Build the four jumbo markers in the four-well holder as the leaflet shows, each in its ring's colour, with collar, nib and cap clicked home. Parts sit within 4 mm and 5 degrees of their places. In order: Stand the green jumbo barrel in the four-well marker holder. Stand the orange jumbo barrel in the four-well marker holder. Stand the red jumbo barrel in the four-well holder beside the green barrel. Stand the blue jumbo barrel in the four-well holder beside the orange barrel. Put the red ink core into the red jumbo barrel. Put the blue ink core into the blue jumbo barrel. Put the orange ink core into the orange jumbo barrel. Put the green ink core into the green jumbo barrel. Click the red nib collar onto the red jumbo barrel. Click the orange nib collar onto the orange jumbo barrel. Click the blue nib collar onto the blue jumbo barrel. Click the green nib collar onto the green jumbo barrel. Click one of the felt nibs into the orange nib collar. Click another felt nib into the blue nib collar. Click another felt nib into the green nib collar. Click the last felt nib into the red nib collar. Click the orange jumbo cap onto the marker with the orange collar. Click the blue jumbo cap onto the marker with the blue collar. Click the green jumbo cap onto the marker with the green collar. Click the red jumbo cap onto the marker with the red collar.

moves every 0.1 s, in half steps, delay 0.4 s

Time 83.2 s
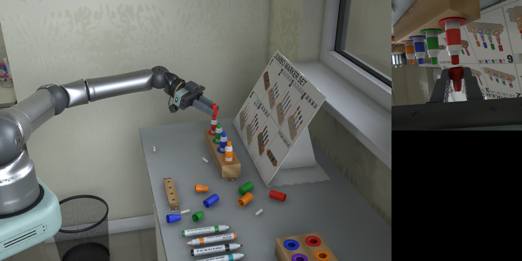C527 R518659597579531448555500584021e390642588

R500510500
R500510500
R500510500
R500510500
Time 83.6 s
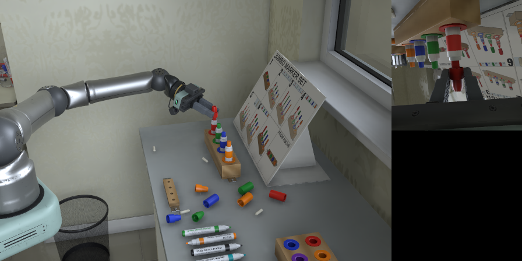C527 R518661597579531448555500584021e390643588

R500510500
R500508500
R500508500
R500510500
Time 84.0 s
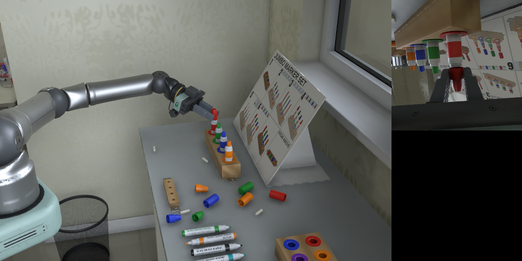C527 R518664597579531448555500584021e390645588

R499514502
R499516502
hold
hold
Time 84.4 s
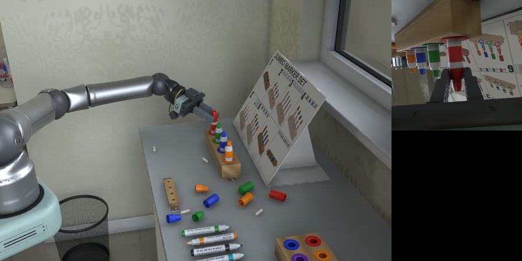C527 R518665597580531448555500584021e391646587

R502512501
R502508501
R500506500
R500504500
hold
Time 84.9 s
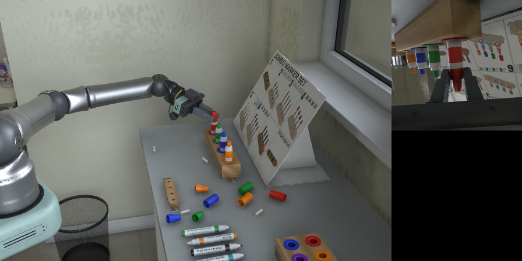C527 R518665597580530448555500584021e390647587

hold
R500500500500500500500
hold
hold
